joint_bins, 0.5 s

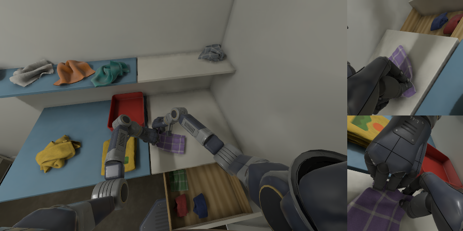R joints 9 36 -45 53 54 -54 -52, 545 -1 798, 1 2 -100, 40 92 2, 0, tips 16 42 122, 22 53 126, 8 52 125, -12 47 122, -28 49 109. L joints -12 28 11 56 36 -91 -116, 477 42 798, 14 -12 -98, 40 92 -6, 0, tips 13 -47 123, 21 -45 124, 3 -52 127, -13 -47 122, -27 -48 109. Torso joints 665. Base. Head -10 52. Camera 113 -18 1519, 60 -10 -79, -17 -98 0

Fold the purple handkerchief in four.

119 135 131 111 128 138 135 0 128 129 128 128 127 128 128 128 128 128 128 128 128 128 128 136 148 124 93 124 130 108 0 128 129 129 128 128 128 128 128 128 128 128 128 128 128 128 128 128 128 128 128 128
